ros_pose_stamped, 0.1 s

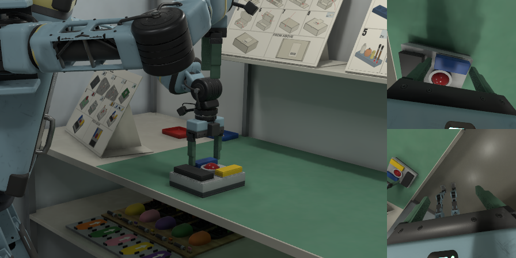R 445 -168 1172, 0 0 -100, 0 -100 0, 110. L 508 252 846, 0 1 -100, 82 57 0, 91. Base. Camera 214 -1504 1362, 14 96 -23, 99 -14 2
right_pose: {position: {x: 0.4452, y: -0.1676, z: 1.1720}, orientation: {x: -1.000, y: 0.000, z: -0.001, w: 0.001}}
right_gripper: {position: 0.1100}
left_pose: {position: {x: 0.5077, y: 0.2517, z: 0.8458}, orientation: {x: -0.463, y: -0.886, z: -0.003, w: 0.000}}
left_gripper: {position: 0.0913}
base: {forward: 0.0000, left: 0.0000, turn_left: 0.000}

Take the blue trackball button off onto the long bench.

right_pose: {position: {x: 0.4453, y: -0.1677, z: 1.1719}, orientation: {x: -1.000, y: 0.000, z: -0.001, w: 0.001}}
left_pose: {position: {x: 0.5077, y: 0.2516, z: 0.8398}, orientation: {x: -0.463, y: -0.887, z: -0.007, w: 0.001}}
left_gripper: {position: 0.0813}
base: {forward: 0.0000, left: 0.0002, turn_left: 0.000}
